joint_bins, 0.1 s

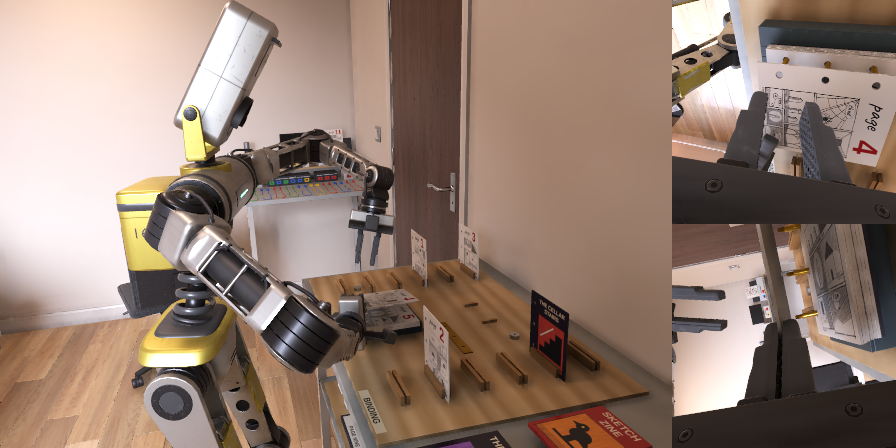R joints 63 40 -114 109 -111 -21 -109, 346 46 103, 21 97 -14, 3 -15 -99, 1. L joints 102 54 -110 113 -68 73 -38, 362 173 175, -21 -25 -95, 98 -4 -20, 26. Torso joints 464. Base. Camera 340 -994 604, -4 96 -27, 100 2 -5

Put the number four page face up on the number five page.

129 126 125 125 130 125 127 0 128 128 128 128 128 128 128 61 128 128 128 128
